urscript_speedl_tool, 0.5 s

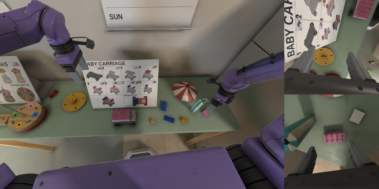R 410 531 274, 6 99 -9, 75 2 66, 76. L -273 338 338, -1 100 0, 5 0 -100, 76. Base. Camera 619, 0 83 55, 100 0 0

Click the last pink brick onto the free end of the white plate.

speedl(in_tool([-0.001, 0.002, 0.004, 0.00, -0.01, 0.01]), a=5) # right
rq_move(50) # right
speedl(in_tool([0.000, 0.000, 0.000, 0.00, 0.00, 0.00]), a=5) # left
rq_move(50) # left
set_base([0.000, 0.000, 0.000])
